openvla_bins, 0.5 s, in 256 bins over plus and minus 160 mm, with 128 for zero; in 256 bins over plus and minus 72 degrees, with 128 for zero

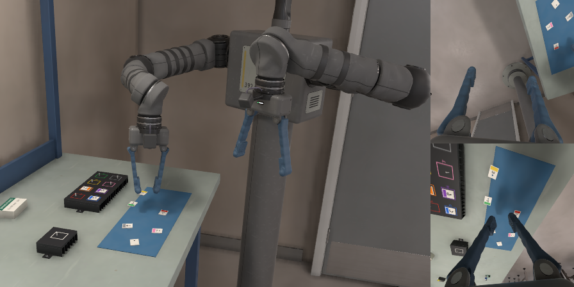R -181 116 1121, -6 98 20, 97 1 23, 30. L 106 40 971, -6 94 32, -69 -28 67, 124. Camera 1404, 6 -94 -32

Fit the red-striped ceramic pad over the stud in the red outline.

152 152 127 123 156 135 62 128 128 128 128 128 128 255
